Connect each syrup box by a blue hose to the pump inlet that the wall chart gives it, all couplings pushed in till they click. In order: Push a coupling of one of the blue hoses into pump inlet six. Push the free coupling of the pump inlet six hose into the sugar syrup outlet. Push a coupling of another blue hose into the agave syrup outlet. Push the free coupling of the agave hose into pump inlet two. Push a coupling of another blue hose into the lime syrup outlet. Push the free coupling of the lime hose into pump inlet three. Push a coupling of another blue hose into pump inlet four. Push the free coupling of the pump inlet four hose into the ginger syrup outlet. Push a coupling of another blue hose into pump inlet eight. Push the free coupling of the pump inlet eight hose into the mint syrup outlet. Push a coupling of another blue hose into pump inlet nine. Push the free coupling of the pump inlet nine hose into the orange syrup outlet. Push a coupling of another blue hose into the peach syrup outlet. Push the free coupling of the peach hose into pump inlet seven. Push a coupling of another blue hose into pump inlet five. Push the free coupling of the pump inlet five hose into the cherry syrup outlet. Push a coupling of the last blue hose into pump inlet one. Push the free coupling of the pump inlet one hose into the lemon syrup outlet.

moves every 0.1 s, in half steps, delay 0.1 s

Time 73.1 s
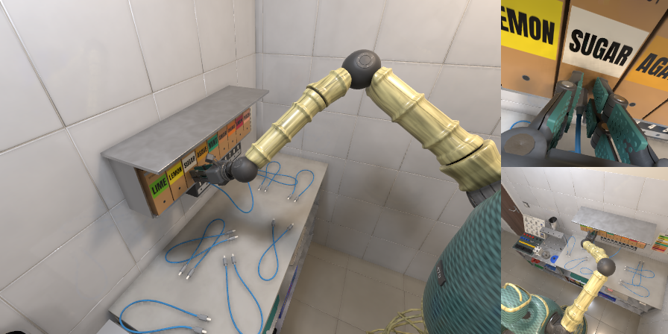C535 R448629432419539544548499588016e586542445

Re492518507
R482502511
R491502505
R497502503
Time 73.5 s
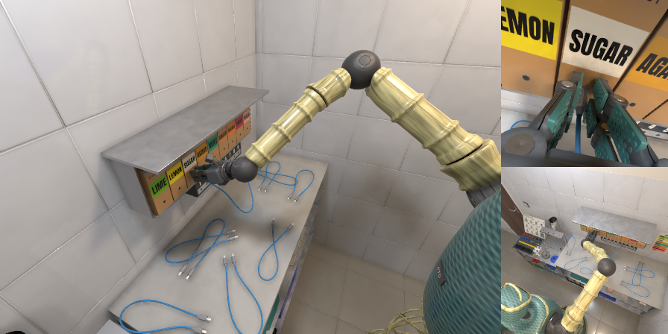C535 R448629432419538544548500588016e587542446

R500500500
hold
hold
R498500499502500501526
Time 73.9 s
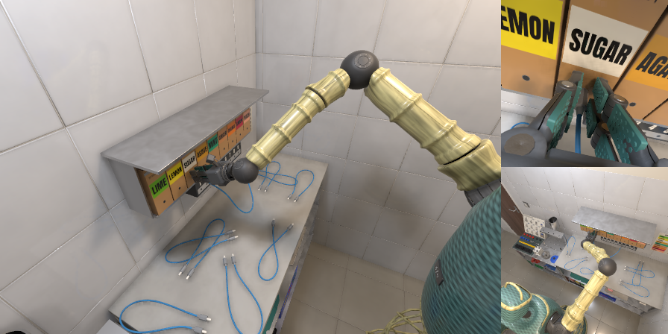C535 R448629432418537544548500588016e587542446

hold
hold
hold
R503498497
